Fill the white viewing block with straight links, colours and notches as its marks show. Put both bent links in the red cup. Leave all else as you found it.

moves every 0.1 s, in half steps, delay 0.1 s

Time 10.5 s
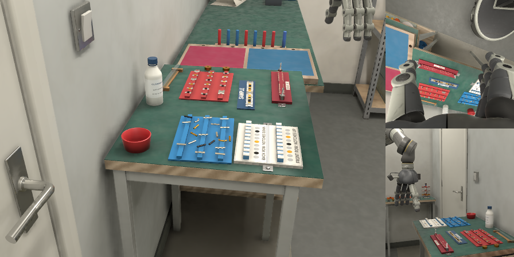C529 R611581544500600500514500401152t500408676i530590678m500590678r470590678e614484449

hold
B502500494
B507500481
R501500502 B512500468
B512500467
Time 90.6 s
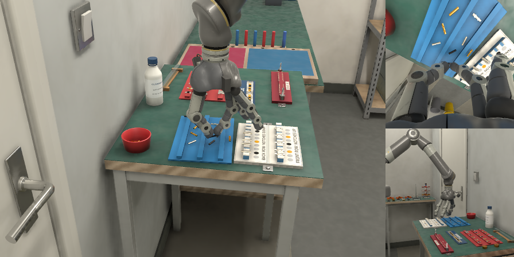C529 R516619459500600500594500533001t500486676i530606671m500510678r470605671e564476411

R589500510500534500500
R590500508499534498500
R589500510499534498500r500500499
R585502511500532500500
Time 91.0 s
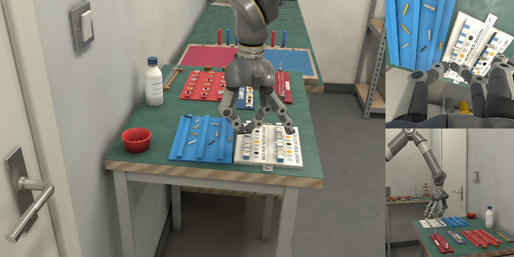C529 R536619462500600500600500507001t500486676i530606671m500510678r470602674e570470413

R581504508500530500500r500500499
R567506507499526498500r500499501
R545510506499516498500
R525512504501508497500
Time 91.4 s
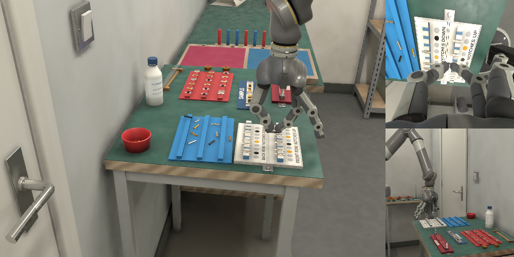C529 R552620464499600500599501486001t500486676i530606671m500510678r470601673e573467416

hold
hold
hold
hold
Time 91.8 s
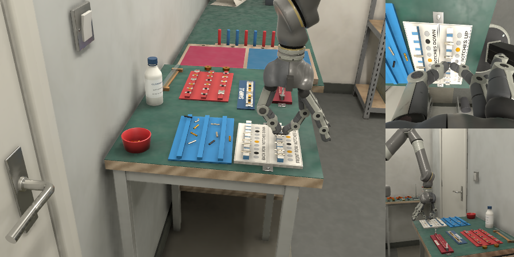C529 R554621464500600500599500484001t500486676i530606671m500510678r470600674e573467416

R500508496
R498516489
R498516492
R499510498
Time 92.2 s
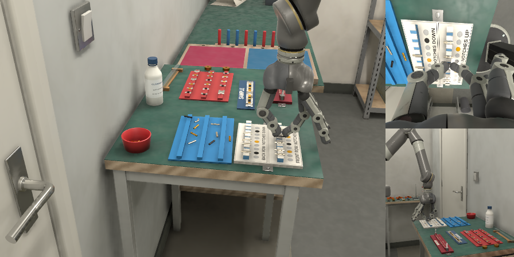C529 R554624462500600500599500484001t500486676i530606671m500510678r470600674e571469417

hold
hold
hold
Rt500504498i500504498m500494497r500502498
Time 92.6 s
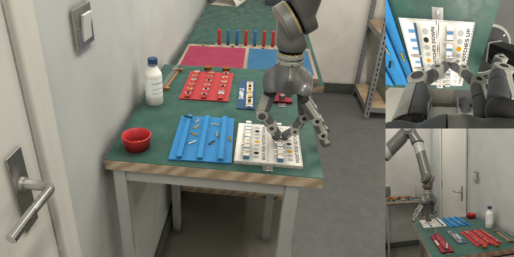C529 R554624462500600500599500484001t500486676i530606671m500510678r470600674e571469417

Rt500501499i500513491m500498498r500512493
Rt500498500i500510493m500502500r500516490
Rt500497500i500513489m500504500r500518487
Rm500504501r500513490
